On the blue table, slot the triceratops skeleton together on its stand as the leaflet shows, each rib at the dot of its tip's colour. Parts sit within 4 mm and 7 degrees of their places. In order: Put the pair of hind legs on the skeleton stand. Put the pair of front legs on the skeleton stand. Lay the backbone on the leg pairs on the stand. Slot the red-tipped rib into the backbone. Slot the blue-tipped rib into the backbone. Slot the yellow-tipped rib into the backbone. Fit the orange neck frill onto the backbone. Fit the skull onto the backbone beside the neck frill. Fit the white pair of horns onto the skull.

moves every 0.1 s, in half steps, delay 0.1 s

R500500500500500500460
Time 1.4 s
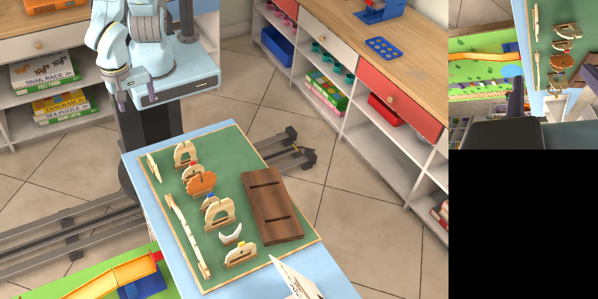C546 R437686460506599488586501550072e438594536

R508504495500494500460
R519510486499488497460
R533516474499478497460
R543522466499470494464
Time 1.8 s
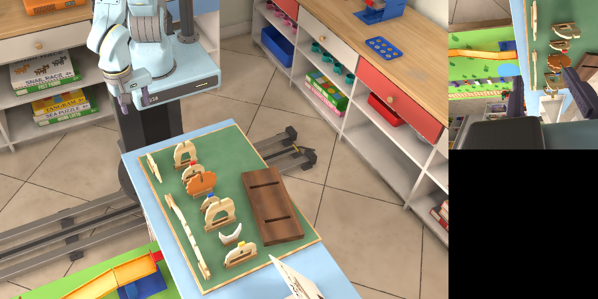C546 R440687458507599489583500555044e438594535

R554524461499466494500
R552526460499464494500
R555526459497462493500
R555526459497462493500
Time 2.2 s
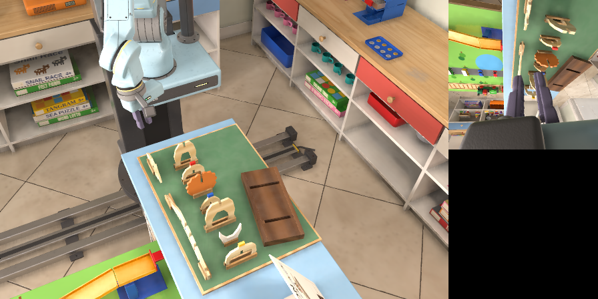C546 R451692450514599491566498575015e439598525

R555526459499464494500
R555528459499464494500
R555528459497464493500
R554526461497464493500
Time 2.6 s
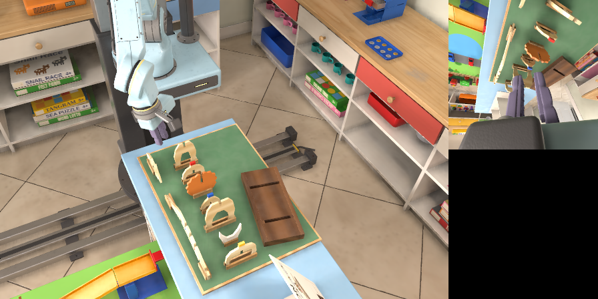C546 R463698441520598494543497590015e440605514

R552526460499462494500
R552526460499464494500e499546447
R554526461500464493500e500548448
R554526461500464493500
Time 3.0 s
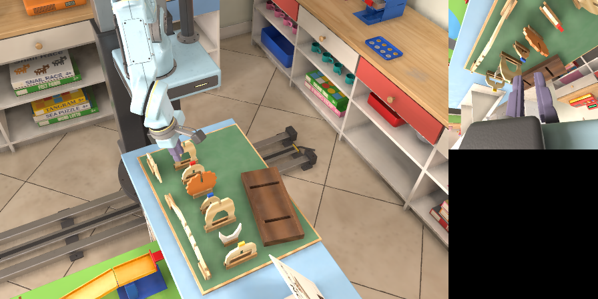C546 R474704432525597500517496599015e441614503

R554526461497464493500
R554528461497464493500
R554526461497462493500
R552528460499462494500
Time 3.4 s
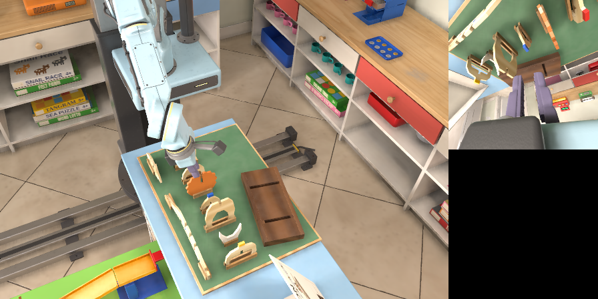C546 R486709424529595506489497599015e444626492

R548526462499466494500
R550526463499468494500
R541526469498472496500
R530528479498480496500
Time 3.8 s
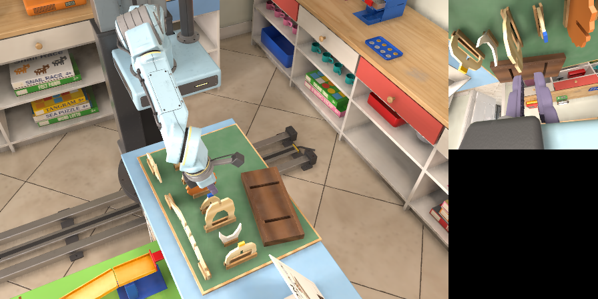C546 R497715415531594513463499593015e450641482

R518520487499488497500
hold
hold
hold
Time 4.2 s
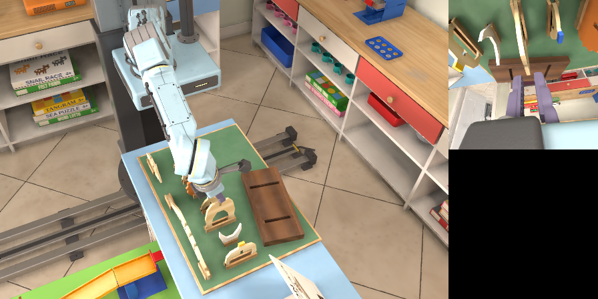C546 R500718413531594515456500590015e453650478

R498504499
R502516501
R505532503498500499500
R505542503
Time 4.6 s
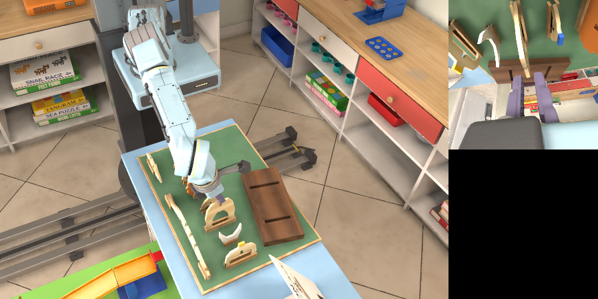C546 R500722414531594515456500590015e453651478

R502542501
R499538502
R498532503
R498518503
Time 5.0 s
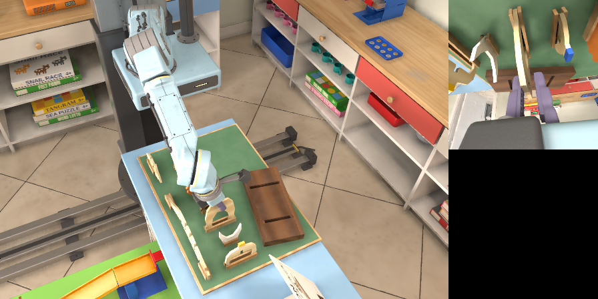C546 R500729414531594515456500590015e453653477

hold
hold
R500498500500500500485
hold
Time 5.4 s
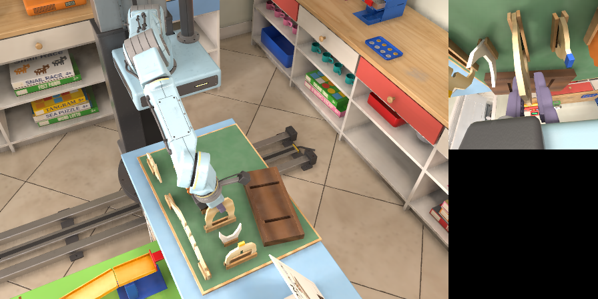C546 R500731414531594515456500590014e453654477

hold
hold
hold
hold
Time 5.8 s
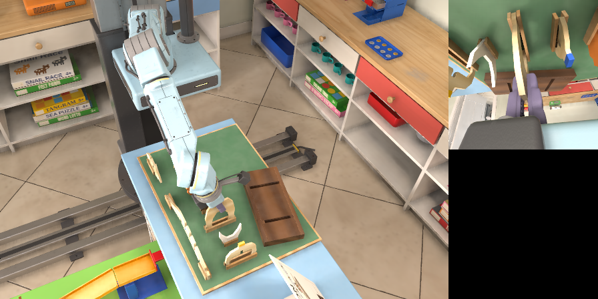C546 R500731414531594515456500590005e453654477

hold
hold
R500482500
R502462501
R514452511500502500500e497470512
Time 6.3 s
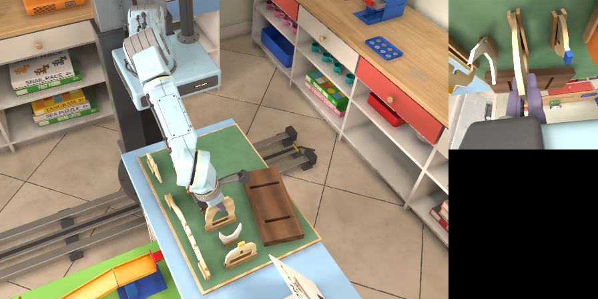C546 R500728414531594515456501590005e453653477

R530454527500506500500
R552466548500510500500
R572478565501514498500
R578492571503516499500
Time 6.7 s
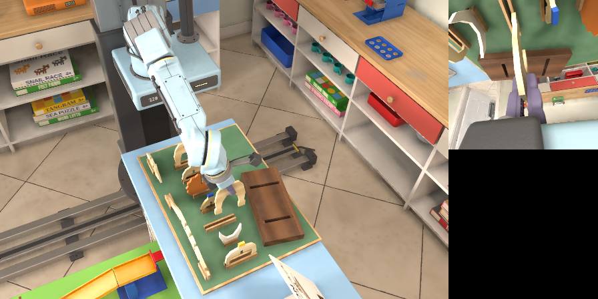C546 R509720422532594513462501592005e454644481

R578496571502516501500
R575498568500516500500
R572498565500514500500
R553506551500510500500
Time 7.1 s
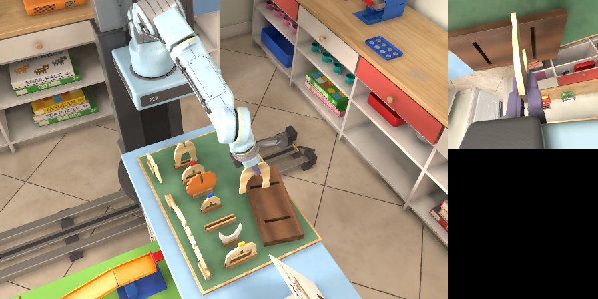C546 R525719437534594510473500596005e463634489

R536512533500506500500
R515510514501504498500
hold
R500500500500500500500
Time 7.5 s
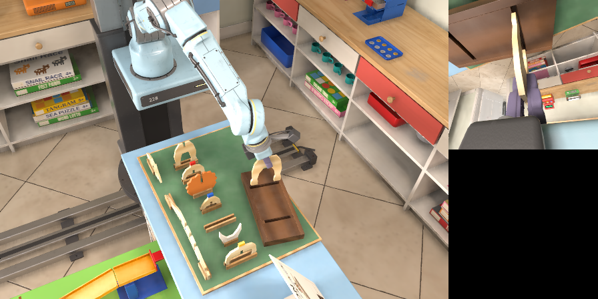C546 R532721443534594508478500597005e468632492

hold
R500502500
R498510499
R499520502499500502500
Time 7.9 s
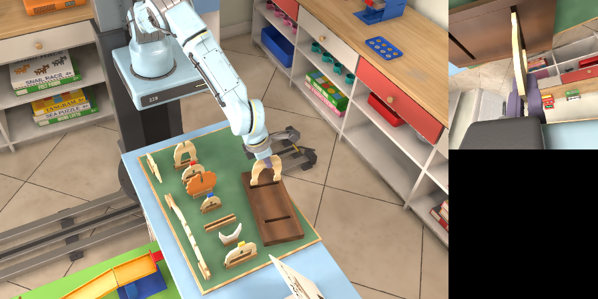C546 R532721443534594508477500597005e468632492

R500522500
R500518500
R500520500
R500520500e497512491
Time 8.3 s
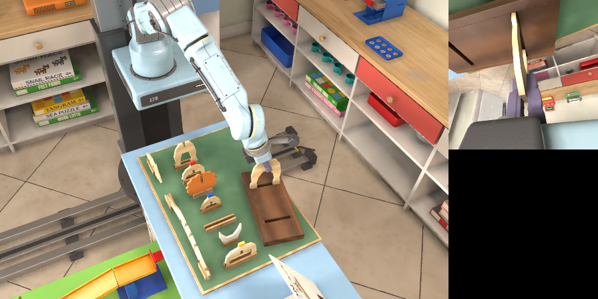C546 R532725443533594508477500597005e469634491

R502512501
hold
hold
R496502507
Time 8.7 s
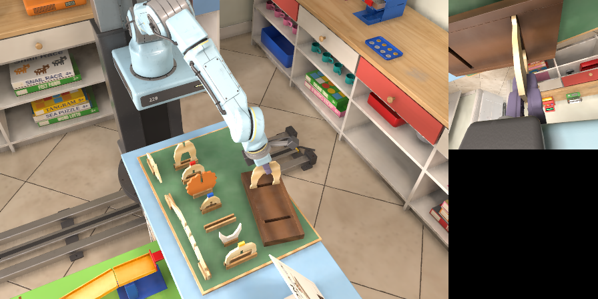C546 R532727443534594508477500597005e468635490

R493500515
R489500521
R486500529
R486500534
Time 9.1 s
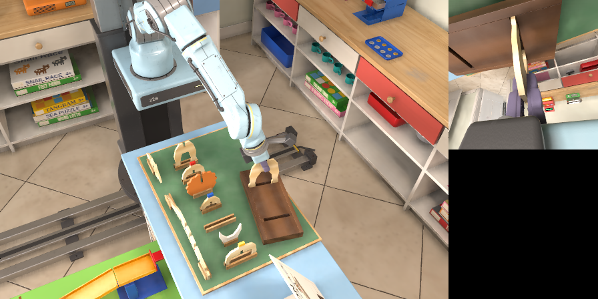C546 R531727446534594506477502597005e467633491

R487500532
R488500526
R491500521
hold
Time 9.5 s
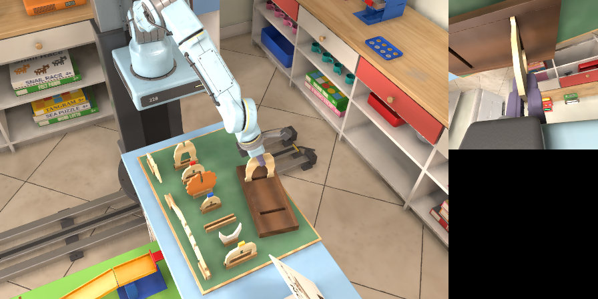C546 R528727451534594506477502597005e465629494

R497500508
hold
hold
R498500503503500502510
R498500503503500502507
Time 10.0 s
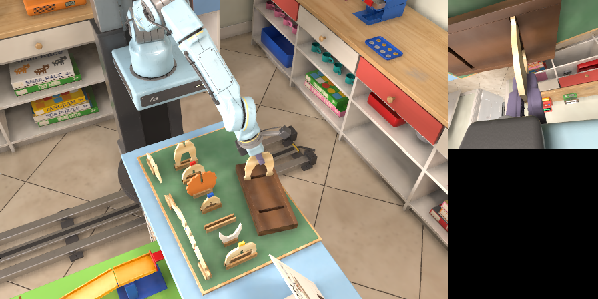C546 R528727452534594507477501597005e465628494

hold
hold
hold
hold
R502500494
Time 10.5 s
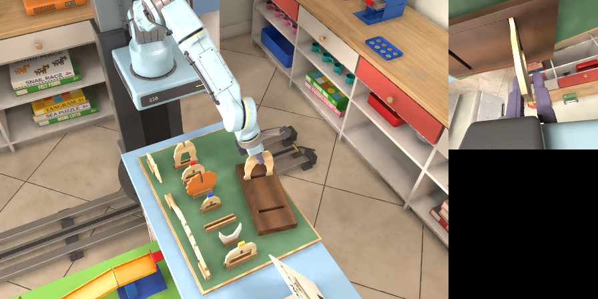C546 R528727452533594508477500597013e465629494

R503500488
R503502488
R504500491
hold
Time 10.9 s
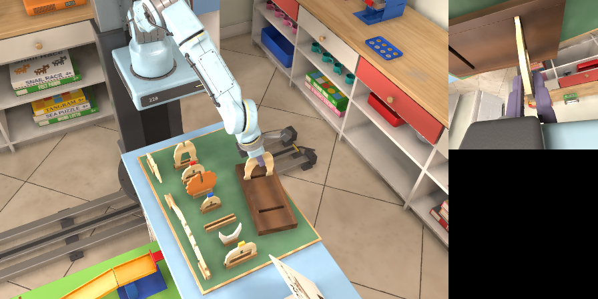C546 R528727450533594508477500597013e466630493

hold
hold
hold
R499498502
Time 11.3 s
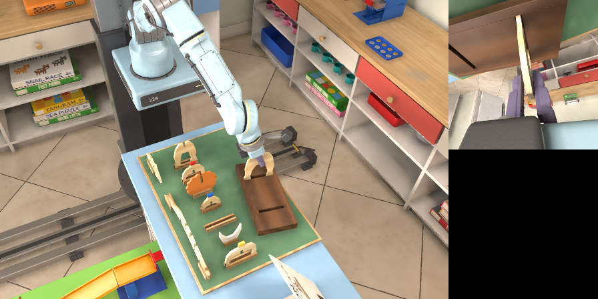C546 R528727450533594508477500597013e466630493

R500494504
R500474504
R498454503500498500503
R485444505500498500503
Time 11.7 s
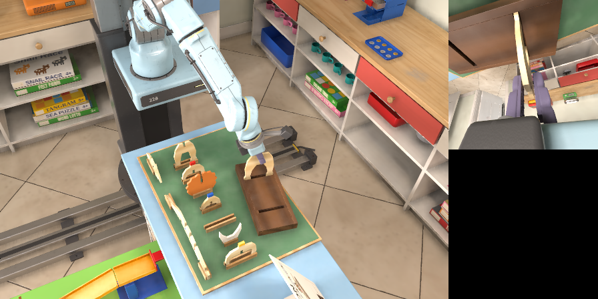C546 R528722451533594508477500597013e465627495

R465448511500496500500
R434470522501492498500
R405492529501488498500e426466512
R394506532500488500500e421470511
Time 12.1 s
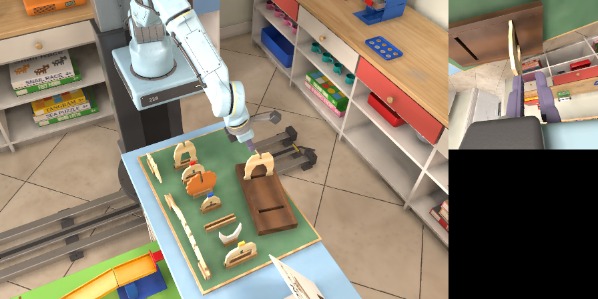C546 R518715454533594510473500596016e459620499

R395506535500488500500
R394506536500488500500
R392506535501488498500
R397508534503488499500
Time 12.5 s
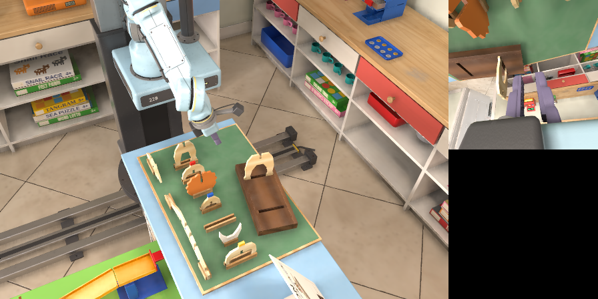C546 R494716462533594512464501593016e442614503

R404510531502488501500
R427512525500490500500
R451516516500494500500
R477512506
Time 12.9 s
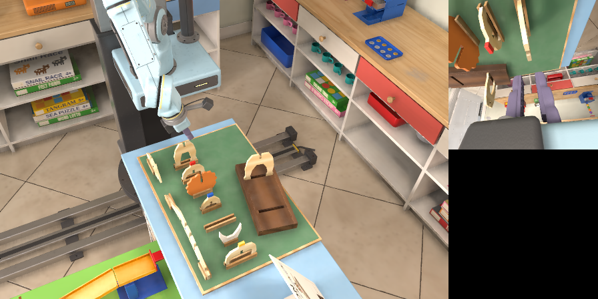C546 R476718468532594515457501590016e430611506

hold
hold
hold
R497518498
R496536495502498501500
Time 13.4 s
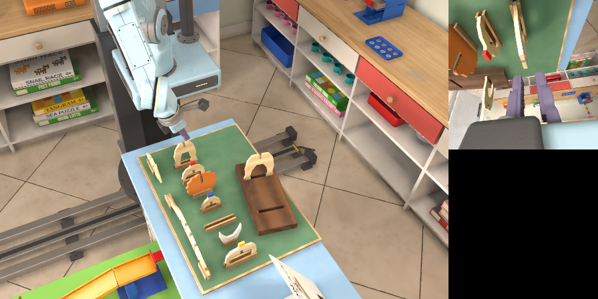C546 R475719468532594515457500590016e429611506

R498546496
R500546500
R498540503e496524476
R498534503e493520481
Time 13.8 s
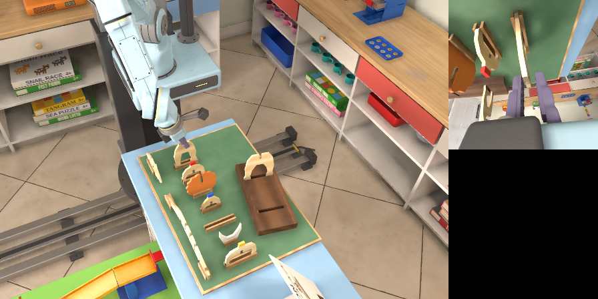C546 R474728468531594516456499590016e429616500

R499520502e498512489
Re499502497
hold
R500500500499500502484
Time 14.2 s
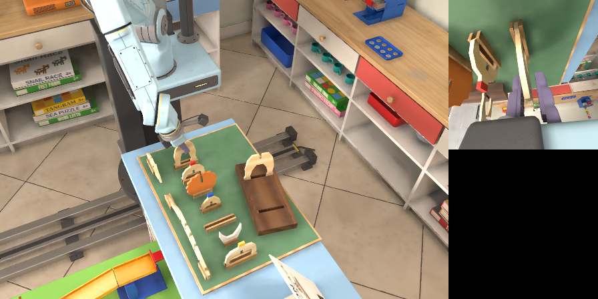C546 R474733468531594516456499590016e428619498

hold
hold
hold
hold
